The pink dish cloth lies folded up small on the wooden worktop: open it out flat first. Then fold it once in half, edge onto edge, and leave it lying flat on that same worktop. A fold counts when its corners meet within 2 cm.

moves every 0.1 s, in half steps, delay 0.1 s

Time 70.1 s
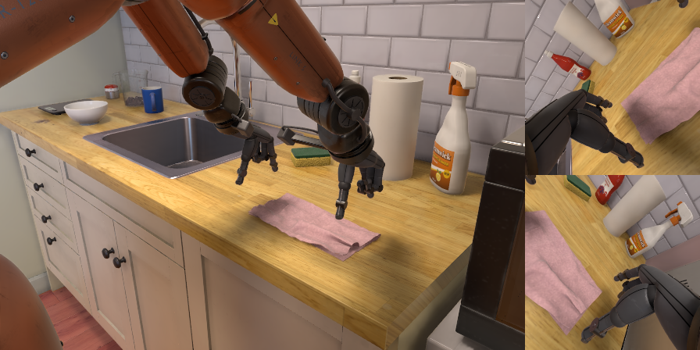C522 R538575406500600500566500575061t513489603i513589604m505536563r492534555e478486341 L499575442500600501428501430059t513511603i513414605m505463562r491466556e441474390

hold
hold
hold
hold
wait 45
done
